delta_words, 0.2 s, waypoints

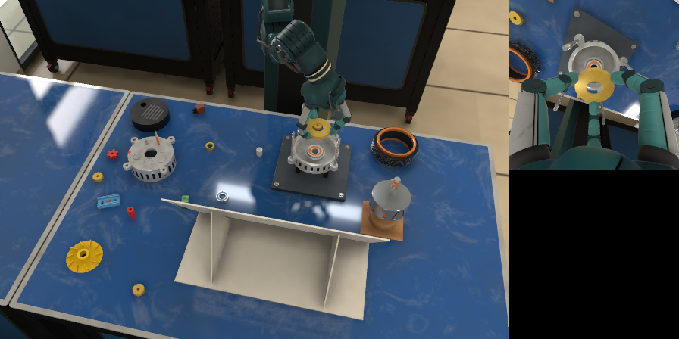R 145 819 794, 0 100 0, -95 0 30, 57, tips 0 -36 151, 32 19 152, -32 18 151. Base. Camera 981, -1 78 63, 100 1 0

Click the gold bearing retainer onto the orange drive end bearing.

R right 1 down 10 close 15t500520493i477482490m524486491 B500500500
